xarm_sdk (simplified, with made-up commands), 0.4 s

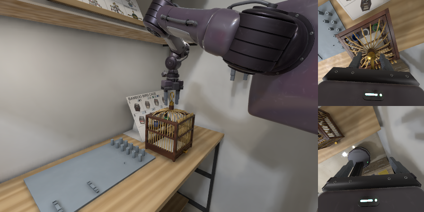R 439 -314 413, 0 0 -100, 0 -100 0, 110. L 564 61 276, 0 -1 -100, -12 -99 1, 54. Base. Camera -112 544 487, 83 -50 -27, -51 -86 4
right.set_servo_cartesian([439.4, -313.8, 412.9, -179.9, 0.1, 0.0])
right.set_gripper_position(850)
left.set_servo_cartesian([563.9, 61.3, 276.3, 179.2, -0.1, -6.7])
left.set_gripper_position(421)
base.move(0.0, 0.0, 0.0)

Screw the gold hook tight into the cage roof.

right.set_servo_cartesian([439.5, -313.8, 412.9, -179.9, 0.1, 0.0])
left.set_servo_cartesian([564.2, 61.7, 276.2, 179.2, -0.1, -6.7])
left.set_gripper_position(166)
base.move(0.0, 0.1, 0.0)
